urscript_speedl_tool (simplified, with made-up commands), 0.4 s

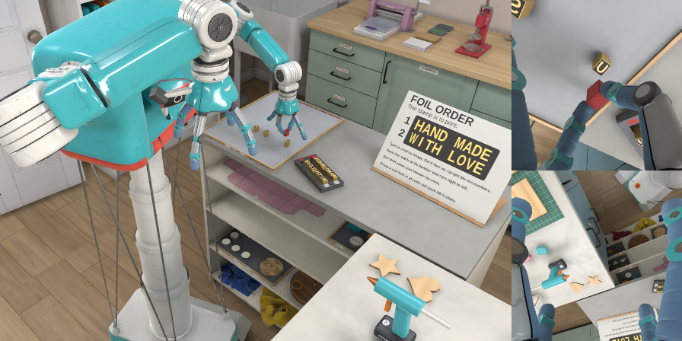R -70 466 697, 0 100 0, 37 0 93, 126, tips 0 -73 123, 72 0 123, 0 72 123, -72 0 123. L 114 906 1429, 1 100 -3, 75 1 66, 14, tips 0 14 123, 88 0 115, 0 -13 124, -89 0 114. Base. Camera 990, 0 61 79, 100 -1 0

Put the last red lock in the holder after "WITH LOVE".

right: speedl(in_tool([-0.001, 0.000, 0.000, 0.00, 0.00, 0.00]), a=5)
right: rq_move(0)
right: set_thumb([0.000, 0.000, 0.000])
right: set_index([0.000, 0.000, 0.000])
right: set_middle([0.000, 0.000, 0.000])
right: set_ring([0.000, 0.000, 0.000])
left: speedl(in_tool([-0.207, -0.049, 0.016, 0.01, 0.02, 0.42]), a=5)
left: rq_move(255)
left: set_thumb([0.000, 0.000, 0.000])
left: set_index([0.000, 0.000, 0.000])
left: set_middle([0.000, 0.000, 0.000])
left: set_ring([0.000, 0.000, 0.000])
set_base([0.000, 0.000, 0.000])
